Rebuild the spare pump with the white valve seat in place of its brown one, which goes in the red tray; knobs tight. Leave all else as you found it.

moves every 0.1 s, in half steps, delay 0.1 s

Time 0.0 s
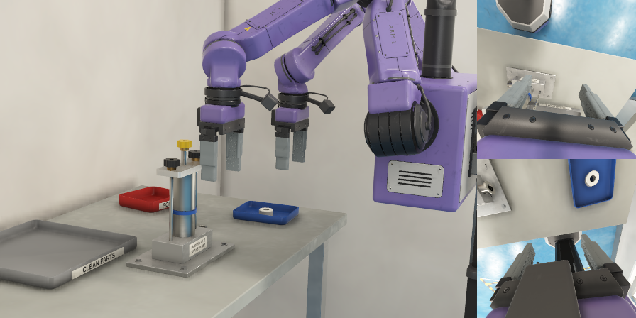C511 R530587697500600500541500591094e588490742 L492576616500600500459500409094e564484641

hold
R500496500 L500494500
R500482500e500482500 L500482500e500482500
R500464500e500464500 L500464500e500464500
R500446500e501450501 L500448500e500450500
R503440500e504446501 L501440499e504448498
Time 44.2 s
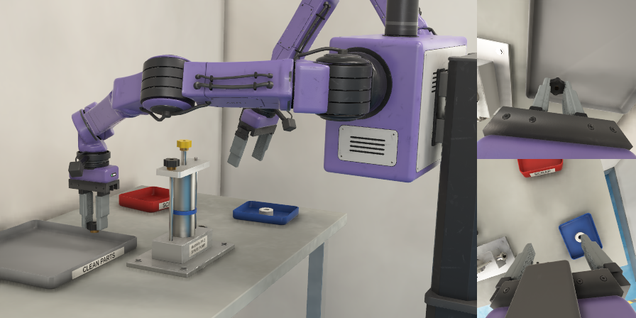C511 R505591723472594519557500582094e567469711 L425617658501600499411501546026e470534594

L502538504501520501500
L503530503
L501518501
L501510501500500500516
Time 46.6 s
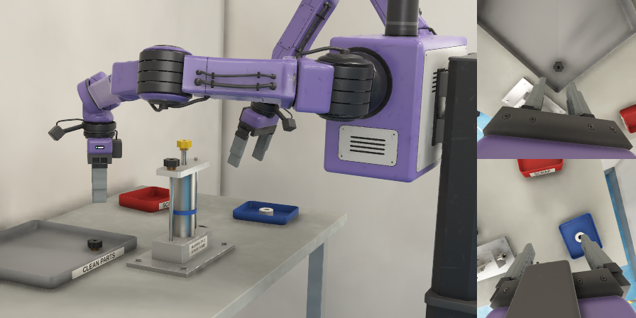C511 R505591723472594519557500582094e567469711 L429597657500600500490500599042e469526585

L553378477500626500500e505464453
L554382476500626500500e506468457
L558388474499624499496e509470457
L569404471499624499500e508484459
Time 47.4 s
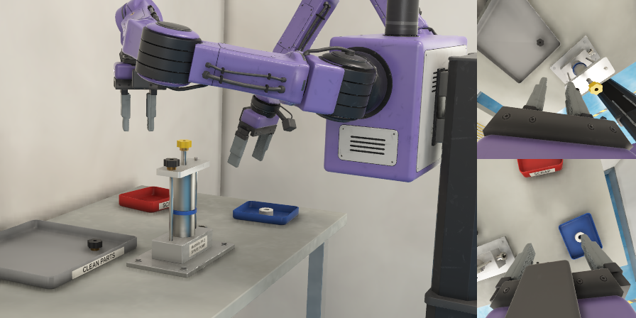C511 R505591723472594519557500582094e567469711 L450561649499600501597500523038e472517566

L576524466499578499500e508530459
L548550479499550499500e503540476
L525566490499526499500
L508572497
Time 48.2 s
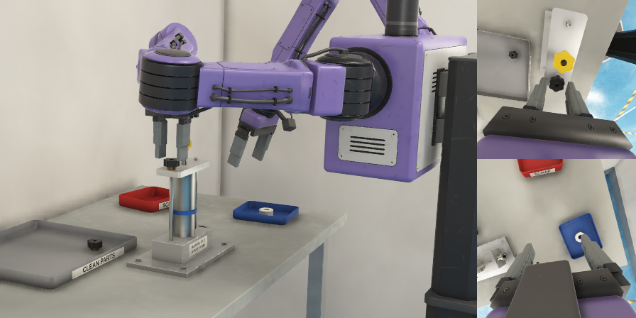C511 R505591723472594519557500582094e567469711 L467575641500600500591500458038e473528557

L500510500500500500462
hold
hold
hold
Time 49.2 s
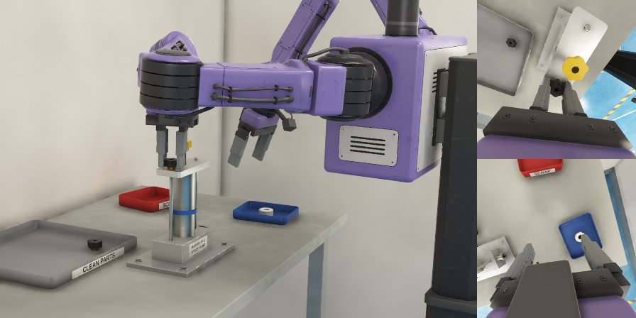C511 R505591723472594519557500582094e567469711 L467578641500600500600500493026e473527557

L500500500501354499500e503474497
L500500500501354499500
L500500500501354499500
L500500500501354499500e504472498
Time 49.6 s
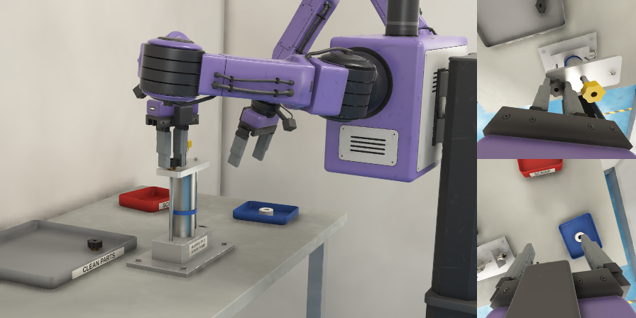C511 R505591723472594519557500582094e567469711 L467578641500600500568500574026e474522557

L500500500501354501500
L500500500501354501500e503480503
L500500500501354501500
L500500500501354501500
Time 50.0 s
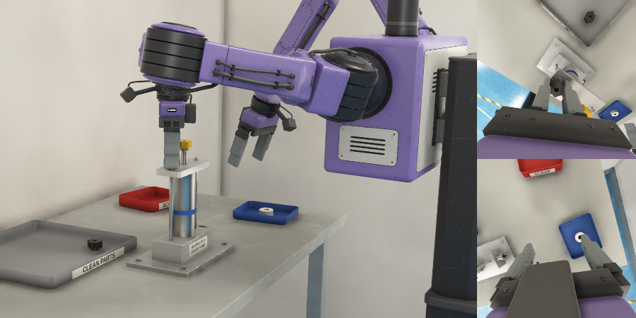C511 R505591723472594519557500582094e567469711 L467578641500600499496501600026e474517558

L500500500501354501500e506470503
L500500500501354501500
L500500500501354501500
L500500500501354501500e509468502
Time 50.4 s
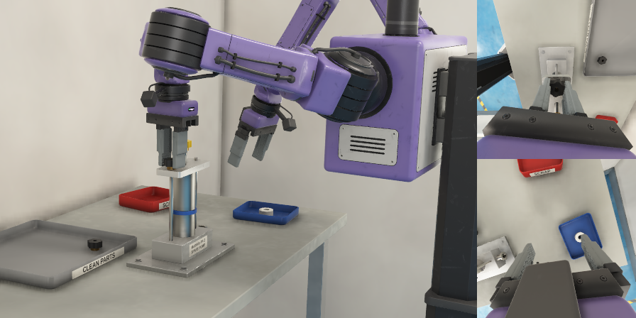C511 R505591723472594519557500582094e567469711 L467578641500600499413501549026e475512559

L500500500501354501500
L500500500501356501500e509472505
L500500500501356501500
L500500500501354501500e512464508
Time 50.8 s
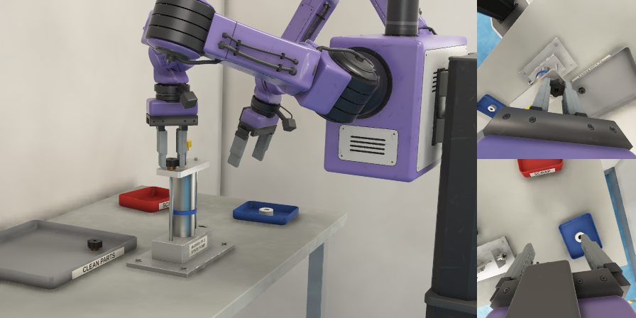C511 R505591723472594519557500582094e567469711 L467578641501600500404501473026e477506560

L500500500499354501500
L500500500499354501500e515460513
L501500499499354501500
L501500499499354501500e519456517
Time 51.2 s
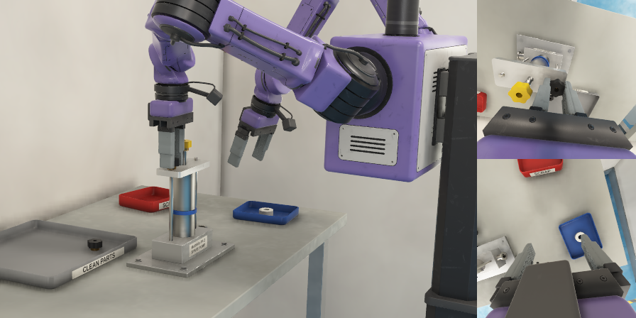C511 R505591723472594519557500582094e566469711 L467578641501600500460501408026e479499562

L501500499500354500500
L501500499500354500500e524450524
L501500499500354500500
L503502500499364499500e544428550
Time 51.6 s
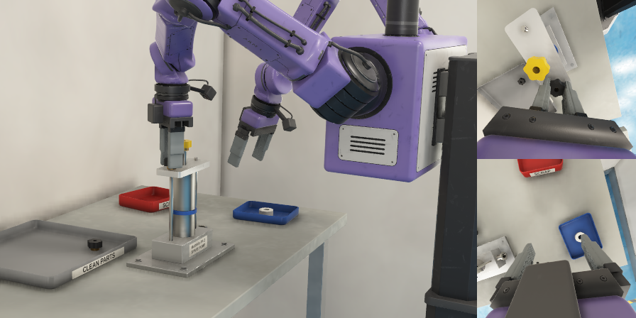C511 R505591723472594519557500582094e567469711 L467578641500600501557500418026e483490565

L501502499500404500500
L500502500500452500510
hold
L500500500500498500500
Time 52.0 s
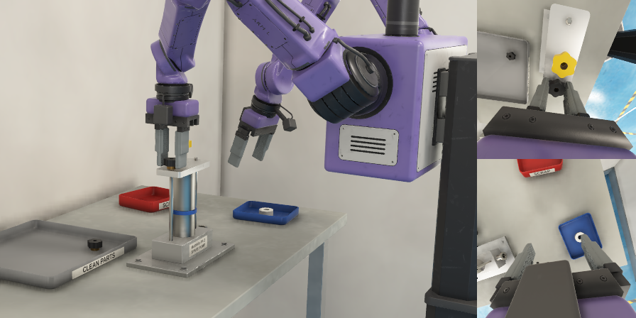C511 R505591723472594519557500582094e567469711 L467578641500600500591500458031e489481571

hold
hold
hold
L501500501500550500500
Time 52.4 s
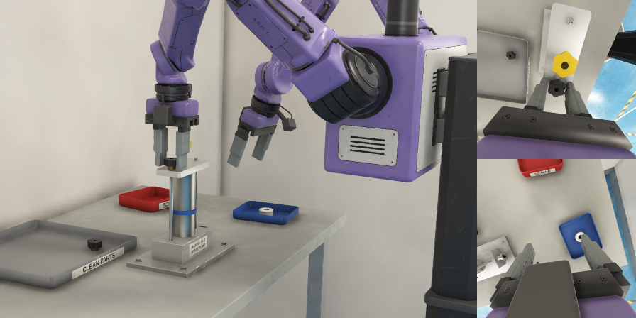C511 R505591723472594519557500582094e567469711 L467578641500600501591500459036e489481571

L501500501500600500500e476536476
L500502500500636500500
L499500499500644500500e466554466
L499500499500644500500e469554469
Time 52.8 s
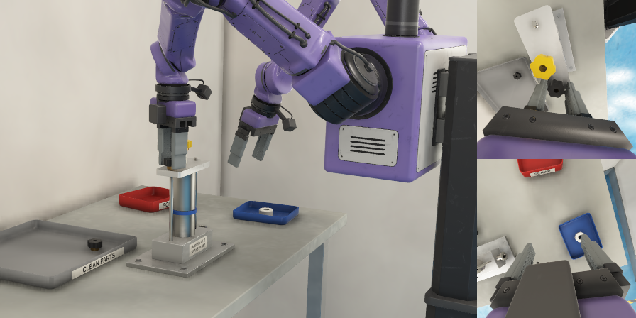C511 R505591723472594519557500582094e567469711 L467578641500600501553500415036e486485568

L500500500499644501500e470554473
L500500500499646501500
L500500500500646500500e479548481
L500500500500646500500
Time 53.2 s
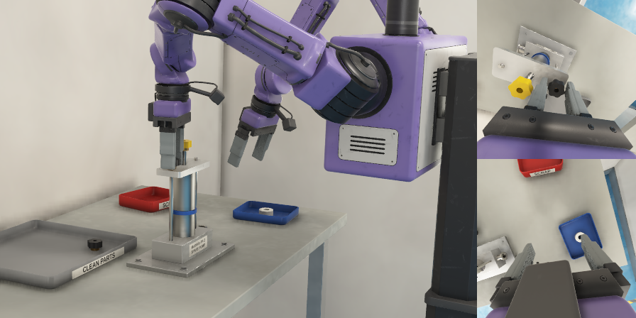C511 R505591723472594519557500582094e566469711 L467578641500600500478500403036e481494563

L500500500500644500500e484546485
L500500500500646500500
L500500500499646501500e487542488
L500500500499646501500
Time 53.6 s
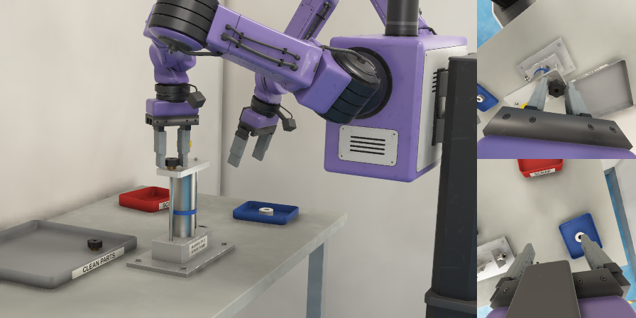C511 R505591723472594519557500582094e567469711 L467578641500600500405500467036e478502560

L501500501500644500500e488538492
L500500500500644500500
L500500500500646500500e491536495
L500500500499646501500
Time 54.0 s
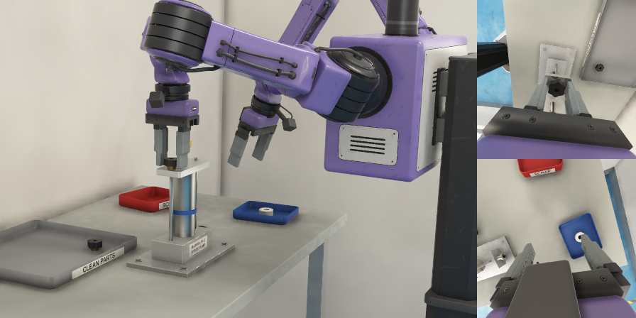C511 R505591723472594519557500582094e567469711 L467578641500600500415500553036e476509559

L500500500500646500500e493536496
L500500500500646500500
L500500500500646500500
L500500500500644500500e496530496
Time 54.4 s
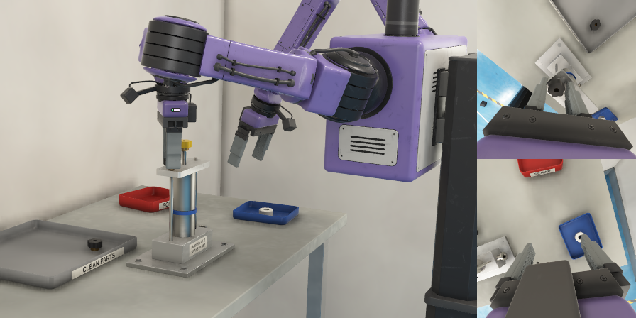C511 R505591723472594519557500582094e567469711 L467578641500600500489500599036e475515558

L500500500500644500500
L500500500500646500500
L500500500500646500500e496532499
L500500500500646500500
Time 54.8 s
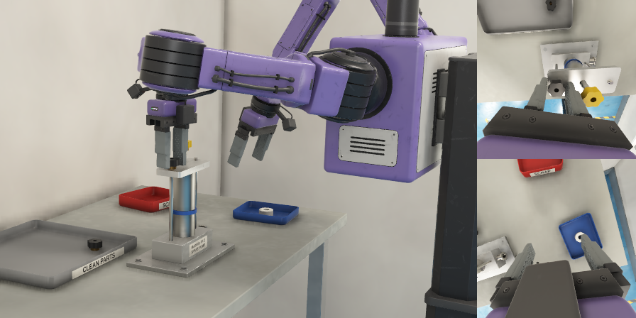C511 R505591723472594519557500582094e567469711 L467578641500600500562500578036e474520557

L500502500500646500500
L500500500501646501500e499530499
L500500500501638501500
L500500500500596500500
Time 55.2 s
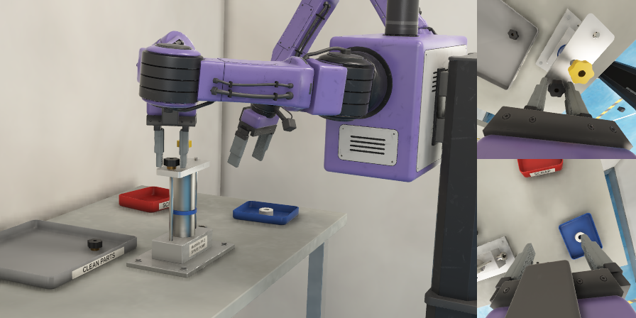C511 R505591723472594519557500582094e567469711 L467578641500600500599500489036e473525557

L500500500500548500464
hold
L500500500
hold
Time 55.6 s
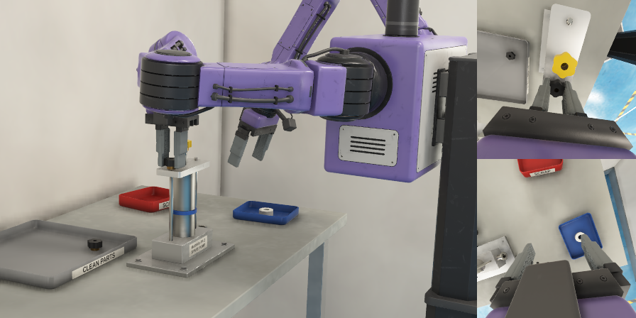C511 R505591723472594519557500582094e567469711 L467578641500600500591500458026e473527557

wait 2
L500500500500450500500
L500500500500400500500e501482499
L500500500500364500500
L500500500500356500500e501478501
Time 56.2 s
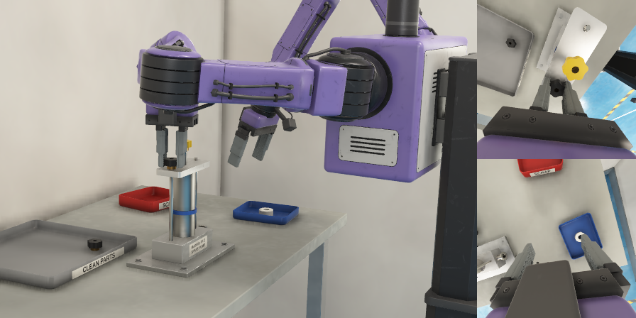C511 R505591723472594519557500582094e567469711 L467578641500600500599500483026e473526557

L500500500500354500500
L500500500500354500500
L500500500500354500500e503472503
L500500500500354500500
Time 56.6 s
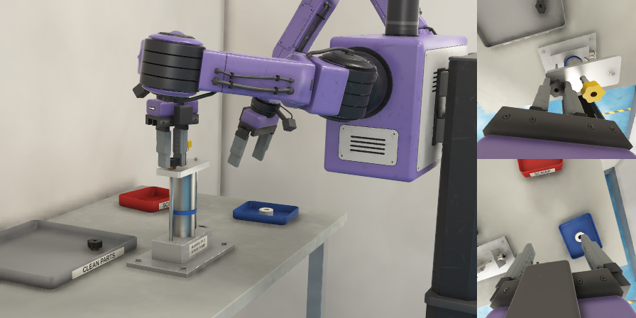C511 R505591723472594519557500582094e567469711 L467578641500600500567500574026e474521557

L500500500500356500500
L500500500500354500500e504470504
L500500500500354500500
L500500500500354500500e504476504
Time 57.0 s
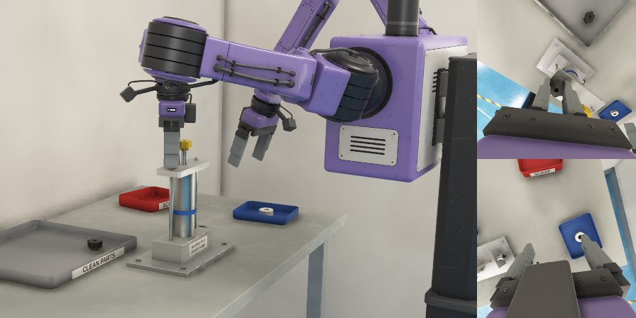C511 R505591723472594519557500582094e567469711 L467578641500600500496500600026e475515558

L500500500500354500500
L500500500501354501500
L500500500501354501500e509466505
L500500500501354501500
